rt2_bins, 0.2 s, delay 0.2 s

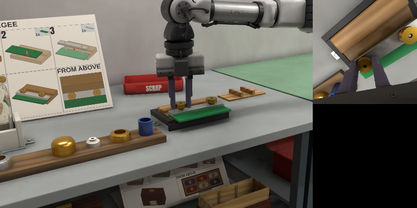R 593 285 861, 1 0 -100, -18 -98 0, 27. Base. Camera -200 514 1128, 93 -20 -31, -22 -97 -5

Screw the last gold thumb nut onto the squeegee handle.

0 128 128 127 128 128 67 170 128 128 128
